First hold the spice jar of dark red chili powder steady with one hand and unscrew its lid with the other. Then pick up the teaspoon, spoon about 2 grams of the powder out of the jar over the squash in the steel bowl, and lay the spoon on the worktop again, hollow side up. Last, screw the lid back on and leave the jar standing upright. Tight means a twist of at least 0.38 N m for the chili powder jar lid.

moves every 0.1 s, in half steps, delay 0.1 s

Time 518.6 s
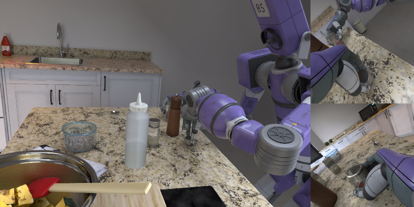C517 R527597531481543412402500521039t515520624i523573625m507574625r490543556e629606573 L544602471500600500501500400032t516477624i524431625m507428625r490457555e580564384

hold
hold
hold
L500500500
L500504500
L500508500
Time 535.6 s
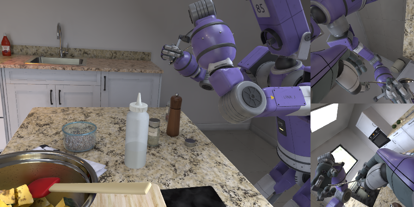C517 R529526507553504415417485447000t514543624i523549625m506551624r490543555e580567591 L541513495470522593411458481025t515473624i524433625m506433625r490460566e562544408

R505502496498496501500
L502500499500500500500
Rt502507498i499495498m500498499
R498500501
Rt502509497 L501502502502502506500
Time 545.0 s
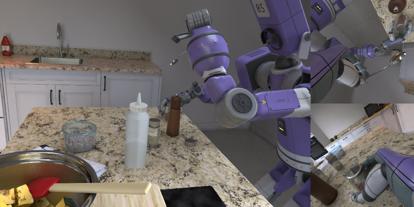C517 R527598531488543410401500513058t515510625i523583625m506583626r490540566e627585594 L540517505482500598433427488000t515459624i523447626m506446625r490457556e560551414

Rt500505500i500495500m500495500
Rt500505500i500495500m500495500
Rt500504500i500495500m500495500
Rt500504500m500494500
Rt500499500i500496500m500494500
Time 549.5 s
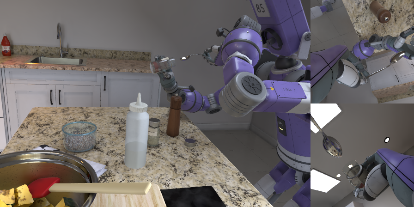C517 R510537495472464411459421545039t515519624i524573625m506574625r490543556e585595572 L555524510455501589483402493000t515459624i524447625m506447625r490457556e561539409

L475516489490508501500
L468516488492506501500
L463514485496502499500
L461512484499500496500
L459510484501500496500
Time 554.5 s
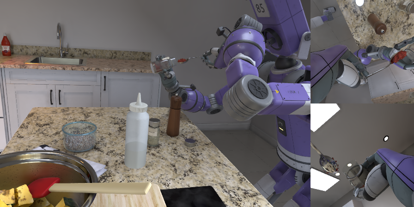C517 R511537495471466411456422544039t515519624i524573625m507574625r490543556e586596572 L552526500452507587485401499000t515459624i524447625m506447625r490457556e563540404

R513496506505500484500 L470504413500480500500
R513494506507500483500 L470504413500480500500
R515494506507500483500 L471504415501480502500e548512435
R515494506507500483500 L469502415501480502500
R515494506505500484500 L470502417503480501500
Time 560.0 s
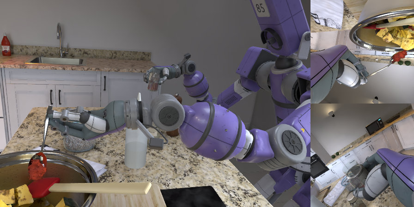C517 R504558513472537411404488525039t516519624i524573625m507574625r490543556e587600568 L458545360421461452560434455000t514459624i523447625m506447625r490457556e579564384

L515496493518500534500
L516496492517500532500
L516498492515500533500
L516500490515500533500
L516502490518500534500
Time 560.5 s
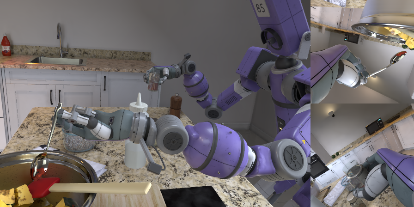C517 R504558514472537411404488525039t516519624i523573625m506574625r490543556e587600568 L462543357435447445576462447000t514459624i523447625m506447625r490457556e583573385

L516500492517500532500
L516500492515500531500
L513500494512500523500
L507502496508500516500
L503500497503498509500
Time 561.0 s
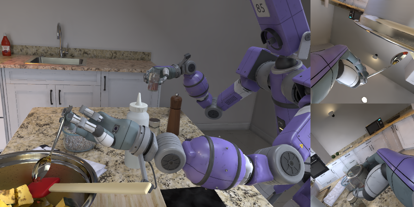C517 R504558513472537411404488525039t516519624i523573625m506574625r490543556e587600568 L467543355449441437582491443000t514459624i523447625m506446625r490457556e584577388

L502500499
L500500500500500500500
hold
hold
Rt503543483
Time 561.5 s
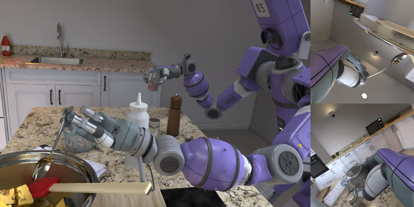C517 R504558513472537411404488525039t516519624i523573625m506574625r490543556e587600568 L467543355451440436582493443000t514459624i523448625m506446625r490457556e583577388

hold
hold
hold
hold
hold
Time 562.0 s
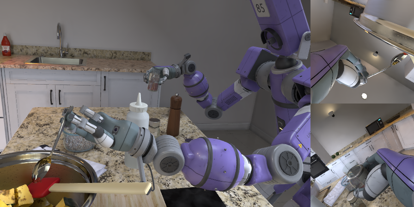C517 R504558513472537411404488525039t515519624i523573625m506574625r490543556e587600568 L467543355451440436582493443000t514459624i523448625m506446625r490457556e583577388

hold
hold
L501482502
L504466505499502498500
L517468519492506490500
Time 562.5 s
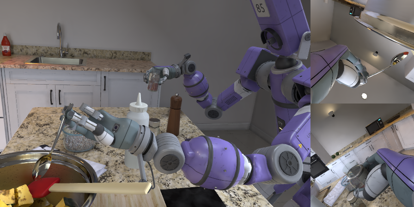C517 R504558513472537411404488525039t515519624i523573625m506574625r490543556e587600568 L467541355451440437582493443000t514459624i523448625m506446625r490457556e583577388

L535484535484512478500
L551502550477516470500
L557514561472520467500
L558522565469522464500e580488437
L559526567470522462500e575470434
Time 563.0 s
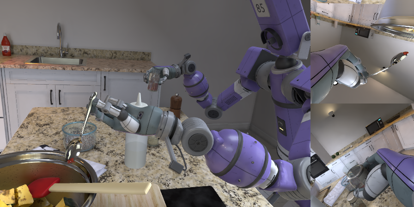C517 R504558514472537411404488525039t515519624i523573625m506574625r490543556e587600568 L477540367431444455570465437000t514459624i523448625m506446625r490457556e595581380

L557528567470522462500e568454439
L554530566471522464500
L552532565471522464500
L550538565472522461500t502491497
L543532559473520465500
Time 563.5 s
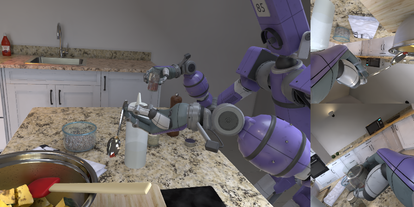C517 R504558513472537411404488525039t515519624i523573625m506574625r490543556e588600568 L491548385409463483539429441000t514459624i523447625m506446625r490457556e612570366

L536530551477518470500
L529526541482514477500
L524522534485512480500
L526526540482514477500
L529532549478516474500
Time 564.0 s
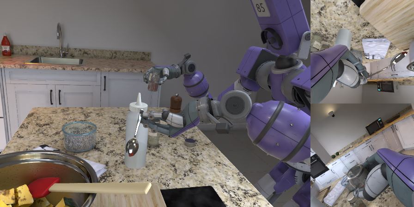C517 R504558513472537411404488525039t515519624i523573625m506574625r490543556e588600567 L500556398401484501513413453000t514459624i523447625m506446625r490457556e615562362

L535542558476518468500
L536548564473520465500
L535550566473520463500
L533554567470520462500
L532558569470522462500
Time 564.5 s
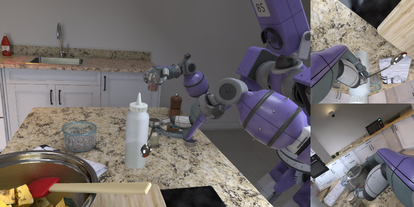C517 R504558513472537411404488525039t515519624i523573625m506574625r490543556e588600568 L509569414403517519479405476000t514459624i523447625m506446625r490457556e608561363

L530562570471522464500
L528562569473520463500
L526558563473518465500
L520552552478516472500
L516548541484512478500
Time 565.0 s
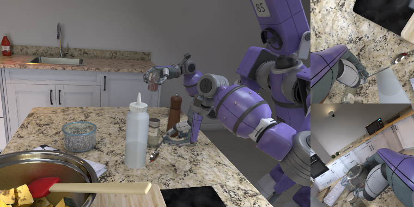C517 R504558513472537411404488525039t515519624i523573625m506574625r490543556e588600568 L518587432419552526448415507000t514459624i523447625m506446625r490457556e592563373

L512540528489508485500
L508534516492504490500
L503534508
L501534504499500498500
L501532502
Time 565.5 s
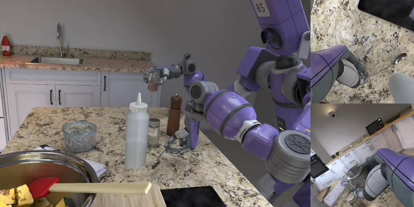C517 R504558514472537411404488525039t515519624i523573625m506574625r490543556e588600568 L520597438426562526440422516000t514459624i523447625m506446625r490457556e586566379

L500528500
L502516499
L502506499
hold
L500500500
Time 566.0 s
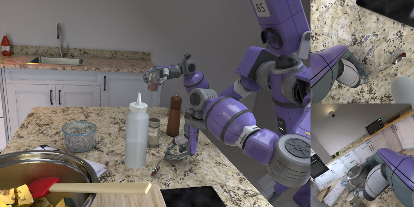C517 R504558513472537411404488525039t515519624i523573625m506574625r490543556e588600568 L520602438426562526440422516000t514459624i523447625m506446625r490457556e587568379

hold
hold
hold
L500502500t502487495i499507497m500506497r500500501
L500504500t502485494
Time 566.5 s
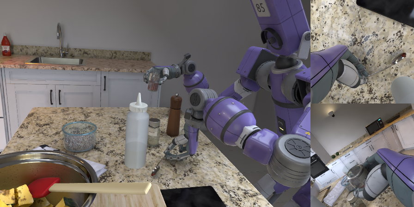C517 R504558513472537411404488525039t515519624i523573625m506574625r490543556e588600568 L520602438426562526440422516000t514459624i523447625m506446625r490457556e587568379

L500504500t501495498i499503499m500502499
Lt500501500i499499500m500499500r500500499
Lt500502500i499498500m499498500r500500499
Lt500502500i500498500m500498500
Lt500503500i500498500m500497500
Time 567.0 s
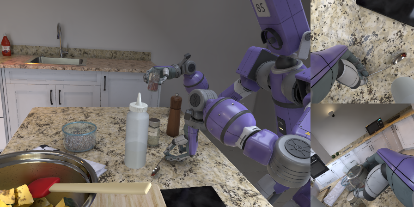C517 R504558513472537411404488525039t515519624i523573625m506574625r490543556e588600568 L520603438426562526440422516000t514460624i523446625m506445625r490457556e587569379

Lt500506500i500494500m500494500r500501502
Lt500507500i500494500r500501505
Lr500501505
L500502500t501503500i501497500m500495501r500501505
Lm501495502r500501505
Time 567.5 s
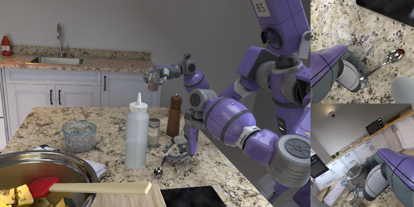C517 R504558514472537411404488525039t515519624i523573625m506574625r490543556e588600568 L520603438426562526440422516012t514467624i523439625m506442624r490458560e587569379

Lm501494502r500501505
hold
Lm501493502
Lm501493503
L501502497m501492503
L511502494
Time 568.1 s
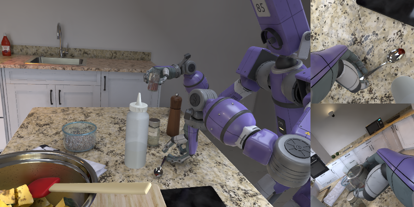C517 R504558514472537411404488525039t515519624i523573625m506574625r490543556e588600568 L520602438426562526440422516013t515468624i524438625m506441625r490460566e587569379

L520504491m500492502
L526502489m500492502
L527500491
L527490491m500491502
L526478489m500492502
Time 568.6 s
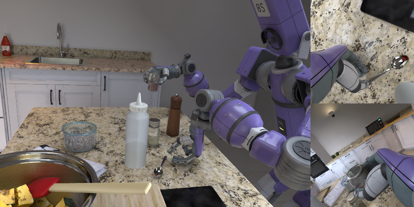C517 R504558514472537411404488525039t515519624i523573625m506574625r490543556e588600568 L525602436426562526440422516014t515468624i524438625m506438625r490460566e590568377

L522460490
L518452492m500504499
L515456493m500506498
L511466494m500506498
L506482498
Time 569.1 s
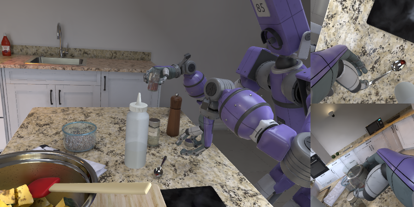C517 R504558514472537411404488525039t515519624i523573625m506574625r490543556e588600568 L531592434426562526440422516016t515468624i524438625m506436626r490460566e592564373

L502494499
Lm500501500
hold
L501498502t500505500i500496500m500496500
L504490507501496496500t500510500i500490500m500490500
L511478513501490491500t500515500i500485500m500485500
L516460522504482486500t500518500i500483500m500483500e467468514
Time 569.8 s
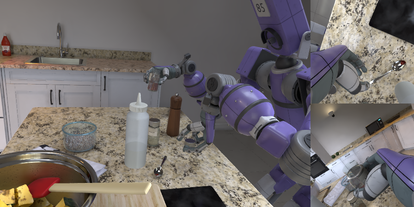C517 R504558513472537411404488525039t515519624i523573625m506574625r490543556e588600568 L532589435427564524438423515027t515474624i524432625m506432625r490460566e591563373

L523446530506476479500i500487500m500487500e457442517
L527436537508470474500i500493500m500493500e456422519
L529430543509464470500e456412526
L526440544508462468500e463418527
L524452545509462470500e470430529
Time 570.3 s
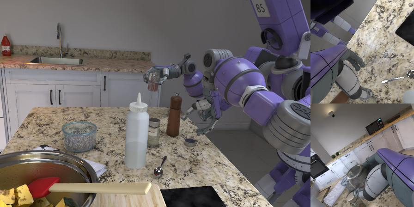C517 R504557513472537411404488525039t515519624i523573625m506574625r490543556e587600568 L539574443438578510422438492057t515489624i524417625m506417625r490460566e581547378

L518470540507466472500e476458527
L512484536508470474500e477482527
L508494529508476480500
L506502523506482485500
L505510526504480482500
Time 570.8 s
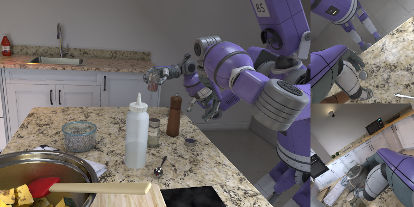C517 R504558514472537411404488525039t515519624i523573625m506574625r490543556e588600568 L543569452455589500416458466058t515490624i524417625m506417625r490460566e574537385

L502520531505474477500
L500534538508468474500
L498550543509464471500
L494566544509462470500
L490576544509464471500
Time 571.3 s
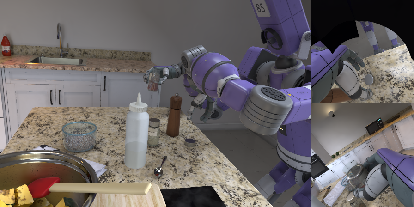C517 R504558513472537411404488525039t515519624i523573625m506574625r490543556e588600568 L545578462478597496421480441058t515490624i524417625m506417625r490460566e570543391

L488576540508468474500
L492568532507472478500
L493550523506478485500
L496532514503486490500
L498516507
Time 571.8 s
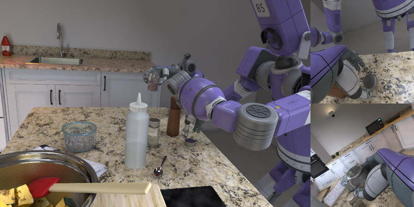C517 R504558513472537411404488525039t515519624i523573625m506574625r490543556e587600568 L543595470499600499437498422058t515490624i524417625m506417625r490460566e569555396

hold
hold
hold
L500510500502500499500t500497500i500501500m500501500
L498520501t501490500i499505500m500504500r500500499
L498528501t500497500i500502500m500501500r500500501
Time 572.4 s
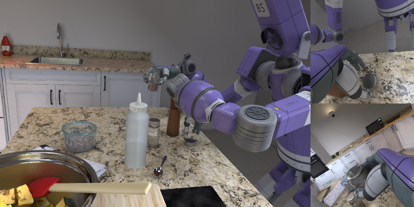C517 R504558514472537411404488525039t515519624i523573625m506574625r490543556e588600568 L543597471500600500438500422057t515489624i524417625m506417625r490460566e569557397

L500528500t500490500i500505500m500505500r500500499
L500528500t499503500i500499500m500501500r500500501
L500522500501498502500
L500512500i500498500m500499500
L500504500m500499500
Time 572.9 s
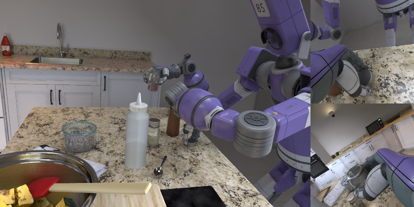C517 R504558513472537411404488525039t515519624i523573625m506574625r490543556e588600568 L543604471500600500438500421048t515484624i524420625m506421625r490460566e570561397

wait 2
Lt501497500i500503500m500503500
Lt501495500i500505500m500505500
hold
Lt500496500i500505500m500505500
Lt500497500i500505500m500505500
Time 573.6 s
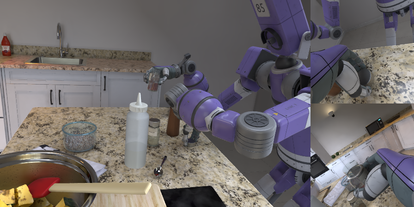C517 R504558514472537411404488525039t515519624i523573625m506574625r490543556e588600568 L543604471500600500439500421044t515483624i524423625m506424625r490460566e570561397

Lt500497500i500505500m500505500
Lt500497500i500505500m500505500
Lt500501500i500499500m500505500
Lt500493499i500503499m500503499
Lt502475494i499511497m500510496r500500497
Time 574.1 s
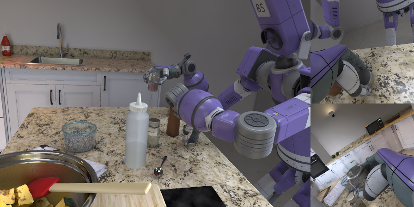C517 R504558514472537411404488525039t515519624i523573625m506574625r490543556e588600568 L543604471500600500439500421037t515481624i524428625m506430626r490460566e570561397

Lt504459485i498520494m499517492
Lt504457483i497521494m499520492r500500497
Rt505543484 Li497523493m499521491r500500497
Lt504458483r500500497
hold
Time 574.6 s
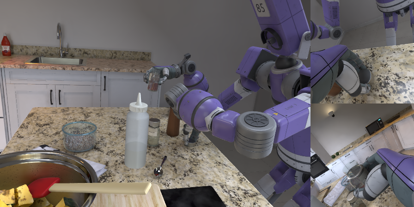C517 R504558514472537411404488525039t515519624i523573625m506574625r490543556e588600568 L543604471500600500439500421032t515478624i524429625m506431625r490460563e570561397

Lt505458482r500500497
hold
L500498500
L500482500r500499498
L499462498502500499500
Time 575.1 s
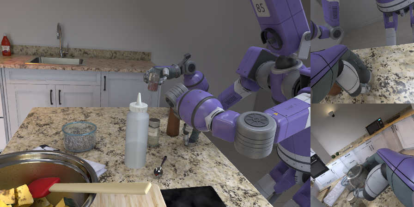C517 R504558514472537411404488525039t515519624i523573625m506574625r490543556e588600568 L543604471500600500439500421032t515478624i524430625m506431625r490460559e570561397

L494444496502496499500
L488432489504486499500i497523493r500499499e499466485
R499496496501498502500 L476422479506472498500e507462472
R495490491503496501500 L464418470510462499500e516464465
R491486486503494503500 L457412466513456500500t506458482r500499499
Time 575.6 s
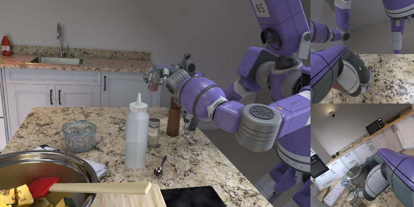C517 R504557513472537411404488525039t515519624i523573625m506574625r490543556e587600568 L540589469500600503448503415032t515478624i524430625m506431625r490458557e570554393

R489482485506492504500 L454410463512452498500
R485476480508490504500 L454410463512450498500
R483470476508488506500 L454412465513450500500
R485468474508486506500 L459416467513450500500e522464471
R486470471510486505500 L465420472513448500500e524462471
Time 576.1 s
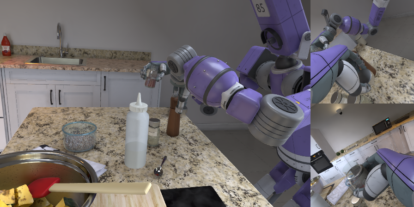C517 R500552508478541411403483516039t515519624i523573625m506574625r490543556e579595567 L528566460498599514488513402032t516478624i524429625m506431625r490457556e575546385

R492472469511486507500 L471426478513448500500e524466473
R496476470509486508500 L475434483512450498500e522472478
R500478470509486508500 L481440487513450500500e526472476
R505484471508486506500 L487450492513454500500
R510486473508488504500 L492458494510460499500
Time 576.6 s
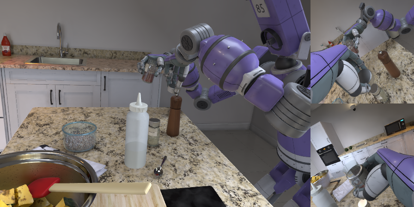C517 R499546501487548413403477501039t515519624i523573625m506574625r490543556e570588565 L520547455490597522534524409032t516478624i524429625m506431625r490457556e581537378

R509492478508490504500 L495468498508468499500
R511492482506492504500 L498474501508470499500
R514494478506492504500e492498488 L501476502508470499500
R521494474506490504500 L501472504508462499500
R526498470508486506500 L505468509511456501500
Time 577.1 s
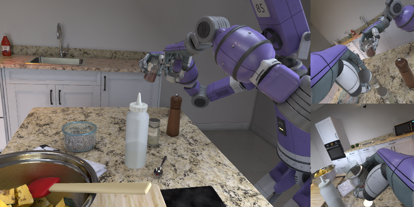C517 R502543494493553416404473491039t515519624i523573625m506574625r490543556e566584564 L518538455483595526560531426032t516478624i524429625m506431625r490457556e585532375

R533500468511486507500 L511470513513450500500
R537502466508486506500 L515476518512450498500
R542504467508486506500 L520480521514448497500
R542508469508488506500 L524484526514448497500e495458516
R543508471508488506500 L528490533514448497500
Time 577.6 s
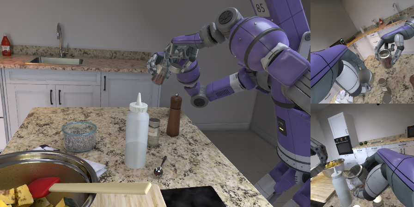C517 R511544486501560420408470477039t515519624i523573625m506574625r490543556e565584562 L521531458473593526586536463032t516478624i524429625m506431625r490457556e588525375

R542510473508488504500 L533494535512450498500
R538510474508490504500 L534498537513448500500
R535508478506492504500e499506490 L534500537513450500500
R530506481505492502500 L533500535512454498500
R523504486503494501500 L529500530510460499500
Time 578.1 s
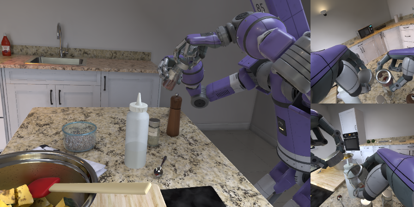C517 R521547479505565425412468466039t515519624i523573625m506574625r490543556e565585561 L529529467462590521592537510032t516478624i524429625m506431625r490457556e581513386

R517502488503494501500 L522500522506470500500
R512504492503496501500 L513500514504480499500
L506500506
R501500497
hold
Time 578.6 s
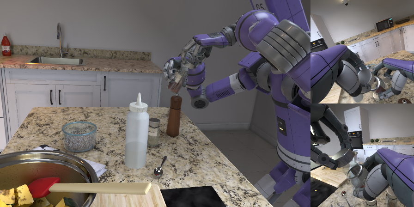C517 R525548476507567426414468462039t515519624i523573625m506574625r490543556e565585560 L534529472458589517587535534032t516478624i524429625m506431625r490457556e576506397

hold
hold
L496506499501502497500
L491512499505502496500
L491514499e501506496
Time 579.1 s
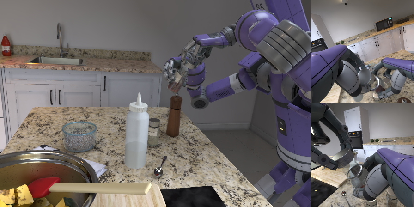C517 R525548476507567426413468462039t515519624i523573625m506574625r490543556e564585560 L534529472459589517588534533032t516478624i524429625m506431625r490457556e576506397

L492512503
L497506503
hold
hold
L500502500498502501500
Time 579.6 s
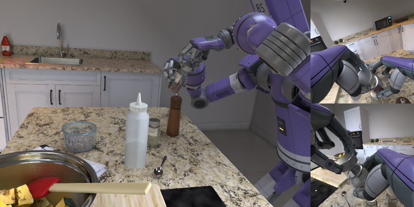C517 R525548476507567426413468462039t515519624i523573625m506574625r490543556e564585560 L532532472460589519588533534032t516478624i524429625m506431625r490457556e576508396

L500502500493514504500
L500502500487528506500i497524492m499520492
L499502498485534507500
L499502498485536507500
L498502501485536507500
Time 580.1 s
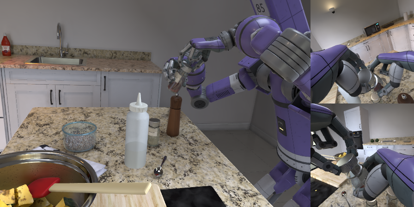C517 R525548476507567426413468462039t515519624i523573625m506574625r490543556e564585560 L532532472459589519591539512032t515478624i524429625m506431625r490457556e577510392

L498500501485534507500
L498500501485534507500
L500502500484536508500
L500502500484534508500
L498502501485532507500
